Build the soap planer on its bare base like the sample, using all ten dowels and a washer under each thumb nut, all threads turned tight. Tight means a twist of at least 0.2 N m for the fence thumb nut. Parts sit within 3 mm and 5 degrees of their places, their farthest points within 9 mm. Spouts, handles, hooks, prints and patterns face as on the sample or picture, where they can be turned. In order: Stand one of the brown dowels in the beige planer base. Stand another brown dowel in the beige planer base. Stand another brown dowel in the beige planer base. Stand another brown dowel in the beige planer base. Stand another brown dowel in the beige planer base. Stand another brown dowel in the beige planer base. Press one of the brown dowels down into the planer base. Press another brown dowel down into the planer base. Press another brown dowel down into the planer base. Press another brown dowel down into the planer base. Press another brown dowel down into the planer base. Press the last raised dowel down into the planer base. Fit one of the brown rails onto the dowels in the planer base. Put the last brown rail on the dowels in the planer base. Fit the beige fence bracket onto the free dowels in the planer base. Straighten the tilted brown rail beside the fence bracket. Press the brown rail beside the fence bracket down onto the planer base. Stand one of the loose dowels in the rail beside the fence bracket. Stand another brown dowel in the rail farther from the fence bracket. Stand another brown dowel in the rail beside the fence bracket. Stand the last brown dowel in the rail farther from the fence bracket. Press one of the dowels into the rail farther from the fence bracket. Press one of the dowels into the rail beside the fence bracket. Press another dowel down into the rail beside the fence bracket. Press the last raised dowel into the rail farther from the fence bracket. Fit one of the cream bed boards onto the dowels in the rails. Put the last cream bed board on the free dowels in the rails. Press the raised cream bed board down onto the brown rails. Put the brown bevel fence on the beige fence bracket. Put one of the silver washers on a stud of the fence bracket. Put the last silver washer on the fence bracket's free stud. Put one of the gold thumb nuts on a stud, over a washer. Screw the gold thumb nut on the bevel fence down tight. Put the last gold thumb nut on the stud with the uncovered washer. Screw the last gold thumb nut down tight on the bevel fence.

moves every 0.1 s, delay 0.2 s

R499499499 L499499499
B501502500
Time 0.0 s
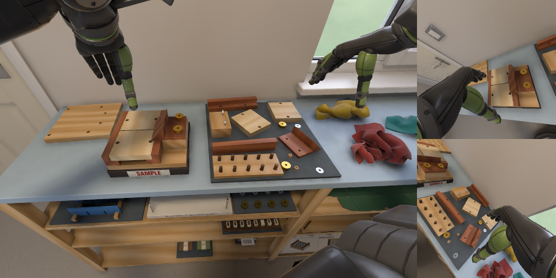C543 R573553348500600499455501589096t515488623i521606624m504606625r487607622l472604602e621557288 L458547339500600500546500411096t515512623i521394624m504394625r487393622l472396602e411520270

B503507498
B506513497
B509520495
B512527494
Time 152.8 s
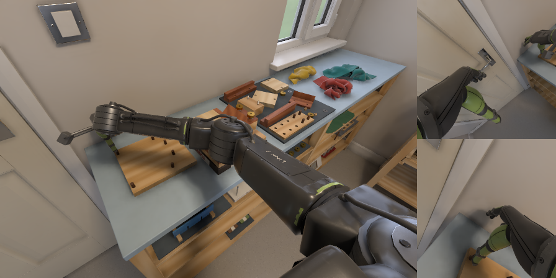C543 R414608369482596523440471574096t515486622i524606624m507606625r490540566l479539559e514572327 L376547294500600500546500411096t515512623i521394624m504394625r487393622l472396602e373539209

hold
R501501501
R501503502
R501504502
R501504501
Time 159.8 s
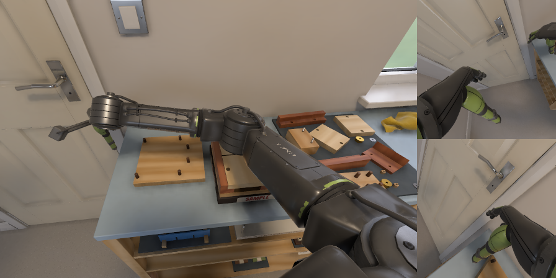C543 R419599362483596523440472574096t515488623i524606624m507606625r490540566l479539559e521569331 L376547294500600501546500411096t515512623i521394624m504394625r487393622l472396602e373539210

hold
hold
hold
hold
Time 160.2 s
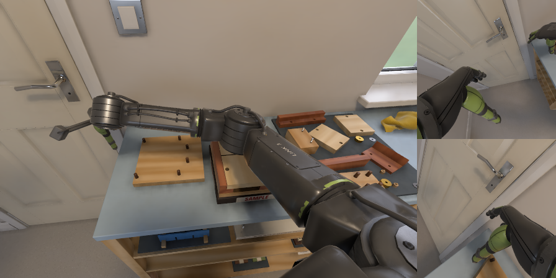C543 R419599362482596522440471574096t515488623i524606624m507606625r490540566l479539559e520569331 L376547294500600500546500411096t515512623i521394624m504394625r487393622l472396602e372539209

R505491500t500512501i500485501m500489500
R511485502500501500500t500514501i500484501m500488500
R523487505499502500500t500514501i500486500m500488500
R535493507499503499500i500488500m500488500
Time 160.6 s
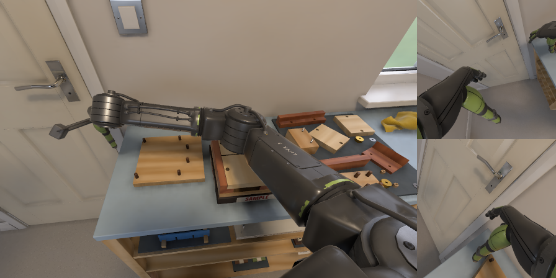C543 R421596362482596523440471575085t515496624i524593625m507598625r490540566l479539559e522568332 L376547294500600500546500411096t515512623i521394624m504394625r487393622l472396602e373539209

R545496510499503499500i500487501m500488500
R551496511498504499500t500502498i500487500m500488500e542498509
R554496512497504498500t500509500i500488500m500488500
R554496512498504498500t500511500i500494500m500488500
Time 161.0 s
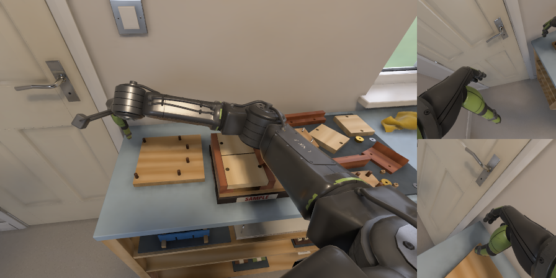C543 R439594367485596522444474578061t515505625i524578626m507583625r490540566l479539559e537568335 L376547294500600500546500411096t515512623i521394624m504394625r487393622l472396602e372539209

R554497511498504499500t500511500i500495500m500493500
R554496511498504499500t500510500m500495500
R554496512498504498500t500502500m500499500e543494496
R553497512498504498500t501510498i499493499m500492498r500500499l500500499e542492494
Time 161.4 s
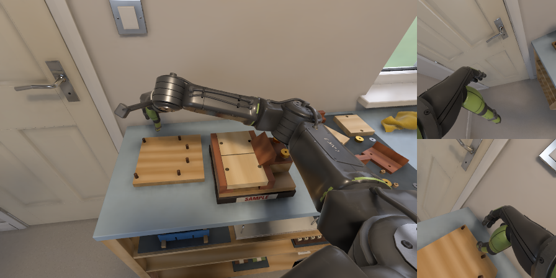C543 R462593372488597520448477582039t515517625i524570626m507572625r490540566l479539559e557568336 L376547294500600501546500411096t515512623i521394624m504394625r487393622l472396602e372539209

R553497512498504499500t500505500i500499500m500498500r499500500l500500501
R553497512498505499500t500503500i500499500m500499500
R554497512498505499500t501517496i499494498m499493498r500501499l500500499
R554498511498504499500t500501500i500502500m500501500r501500500l501500500
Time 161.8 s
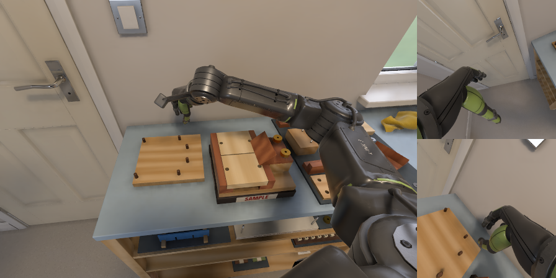C543 R485592377491598518453480586029t515524624i524567625m507568625r490540566l479539560e575565332 L376547294500600500546500411096t515512623i521394624m504394625r487393622l472396602e372539209

R553499512498504499500l501500500
R553500512498504499500t499492502r500500501l500500501
R553500512498504499500e533490479
R553500511498504499500e531489478
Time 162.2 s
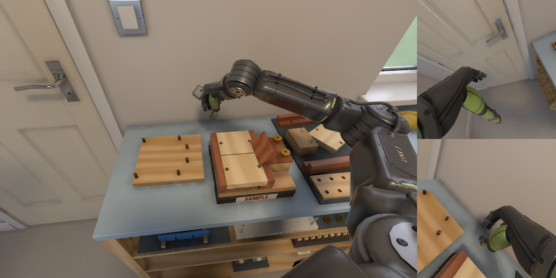C543 R508592383493599515458483589028t515526624i524569625m506569625r491540566l479539559e591563324 L376547294500600500546500411096t515512623i521394624m504394625r487393622l472396602e372539209

R553500511498504499500t500499500
R553501512497505499500
R553500512498505499500
R553502512498504499500
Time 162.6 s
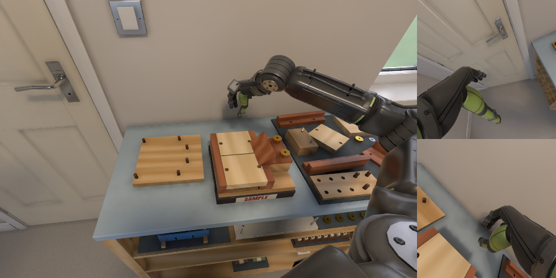C543 R531593388495599512464487592030t515525624i524569625m506569625r490540566l479539560e603559315 L376547295500600500546500411096t515512623i521394624m504394625r487393622l472396602e372539209

R553504511498504499500
R553504511498504499500
R552505511498504499500
R552505511498504499500
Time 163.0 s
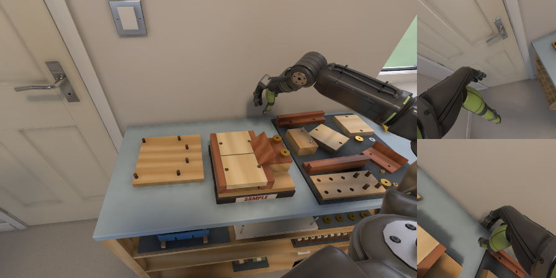C543 R554595393497600509469490595030t515524624i524569625m506569625r490540566l479539560e611556307 L376547295500600500546500411096t515512623i521394624m504394625r487393622l472396602e372539210

R552506511498504499500
R552507513499505499500
R551509515499505499500
R548512517498504499500
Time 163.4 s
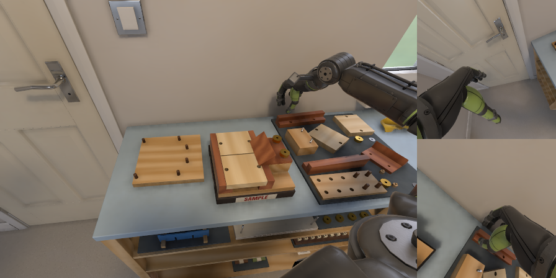C543 R576598399499600506475493597030t515524624i524569625m506569625r490540566l479539560e614555303 L376547295500600500546500411096t515512623i521394624m504394625r487393622l472396602e372539210

R540514520498503500500
R532516522499503500500
R521516519
R512514513500501499500
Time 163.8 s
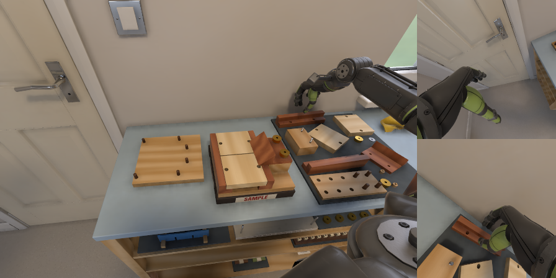C543 R594604408499600504480496598030t515524624i524569625m506569625r490540566l479539560e610558307 L376547295500600500546500411096t515512623i521394624m504394625r487393622l472396602e371539209

R506510507
R501506502
hold
R499499498
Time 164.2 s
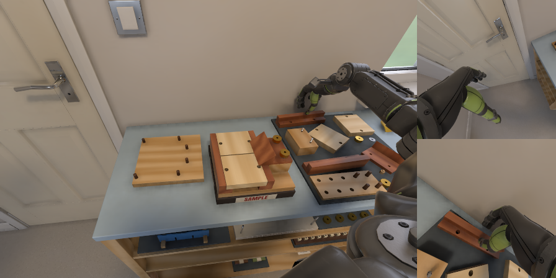C543 R598610412499600503481497598030t515524624i524569625m506569625r490540566l479539560e606561311 L376547295500600500546500411096t515512623i521394624m504394625r487393622l472396602e372539209

hold
hold
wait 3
R498497498
hold
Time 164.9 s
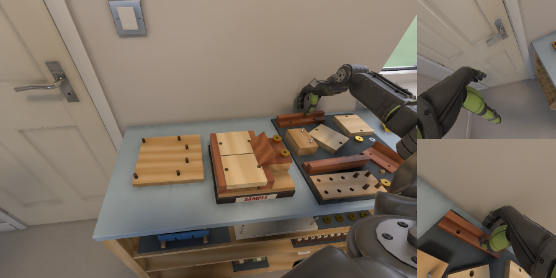C543 R598610411500600503481497598030t515524624i524569625m506569625r490540566l479539560e606561311 L376547295500600500546500411096t515512623i521394624m504394625r487393622l472396602e372539209

hold
hold
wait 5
R500501499
R500503500
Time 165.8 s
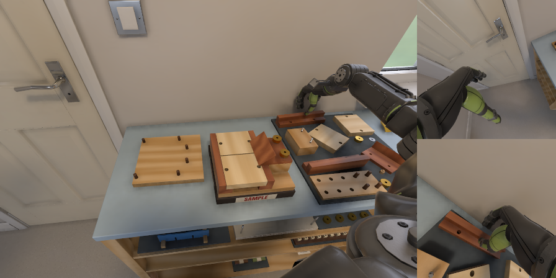C543 R597610411500600503481497598030t515524624i524569625m506569625r490540566l479539560e607561311 L376547295500600500546500411096t515512623i521394624m504394625r487393622l472396602e372539209

R500506500e499498502
R499509499
R500509498
R500509498
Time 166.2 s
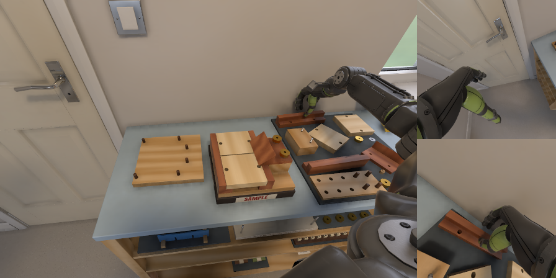C543 R597613412500600503481496598030t515524624i524569625m506569625r490540566l479539560e606560311 L376547295500600500546500411096t515512623i521394624m504394625r487393622l472396602e372539209

R500506499
R500503499
R500501499
hold
